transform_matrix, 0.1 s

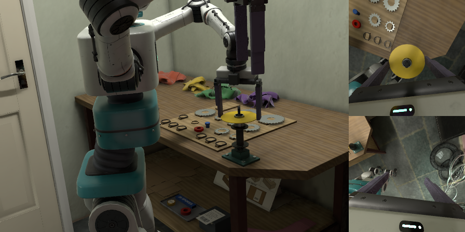R 333 -426 460, 0 0 -100, 0 -100 0, 128. L 410 92 165, 3 7 -100, 88 -48 0, 123. Base. Camera 136 -1299 650, 4 95 -32, 99 -6 -8
right matrix: 1.000 0.000 0.001 0.333 0.000 -1.000 -0.001 -0.426 0.001 0.001 -1.000 0.460; gripper: 0.128
left matrix: 0.477 0.878 0.032 0.410 0.876 -0.478 0.066 0.092 0.073 -0.004 -0.997 0.165; gripper: 0.123
base: 0.000 0.000 0.000

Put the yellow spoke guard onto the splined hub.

right matrix: 1.000 0.000 0.001 0.333 0.000 -1.000 -0.002 -0.426 0.001 0.002 -1.000 0.460
left matrix: 0.479 0.877 0.033 0.410 0.875 -0.480 0.067 0.092 0.075 -0.003 -0.997 0.146; gripper: 0.114
